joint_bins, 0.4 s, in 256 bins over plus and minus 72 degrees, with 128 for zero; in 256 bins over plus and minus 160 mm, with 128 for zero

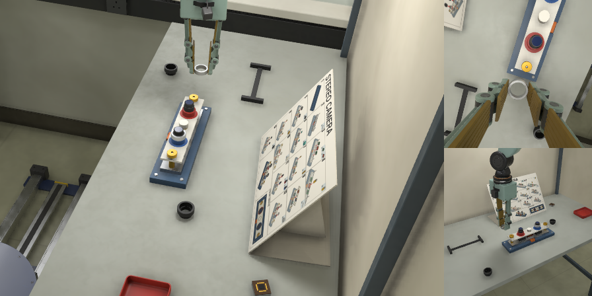R joints -37 41 103 1 36 116, 650 473 969, 1 2 -100, -98 -17 -1, 38. Torso joints 165. Base. Camera 889 -829 1851, -9 74 -67, 98 19 8

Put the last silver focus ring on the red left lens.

136 125 141 128 119 120 0 128 128 128 128
